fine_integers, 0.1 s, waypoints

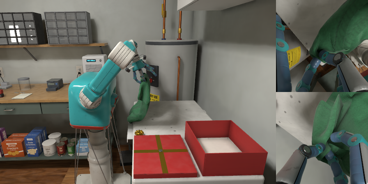R 348 -104 270, 39 1 -92, -1 100 0, 0, tips 0 -2 122, 28 0 123, 0 12 123, -76 0 122. L 343 88 271, 40 0 -92, 1 -100 1, 1, tips 0 3 123, 83 0 119, 0 -12 123, -58 0 130. Base. Camera 306 -1214 529, 0 96 -29, 100 -1 -2
34844,-10387,26967,-124,27443,80,35,0,-152,12237,2789,0,12303,0,1223,12349,-7556,0,12172,34347,8759,27100,30728,118,6352,86,0,272,12299,8305,0,11880,0,-1154,12284,-5778,0,12978,0,0,0

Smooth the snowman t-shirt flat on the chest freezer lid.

38844,-10417,22967,-147,28492,30,0,0,3156,8720,2842,0,12385,0,-3373,6985,-7593,0,12176,38347,8729,23100,30981,143,4728,0,0,-3213,8670,8450,0,11713,0,3209,7137,-6059,0,12859,-61,-1,3
